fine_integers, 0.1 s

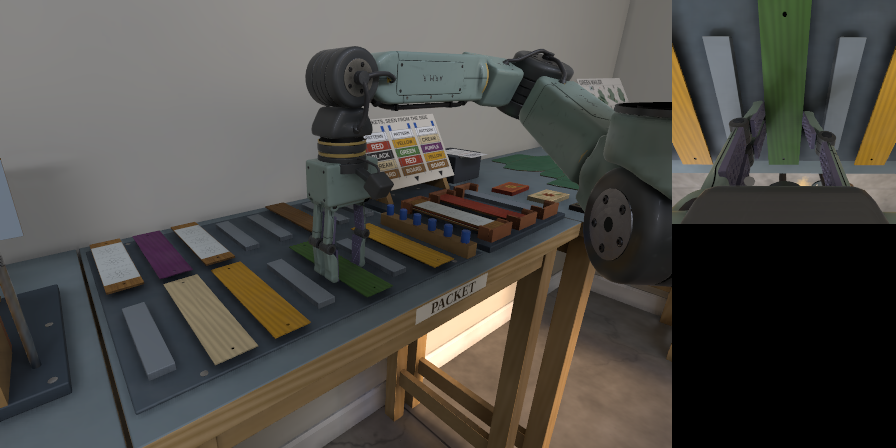R 542 142 16, 0 0 -100, 1 -100 0, 46. Base. Camera 151 440 260, 75 -55 -36, -59 -80 -1
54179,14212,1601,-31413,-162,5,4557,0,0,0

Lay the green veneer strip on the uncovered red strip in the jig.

54190,14210,1611,-31415,-164,-2,3951,-10,19,0
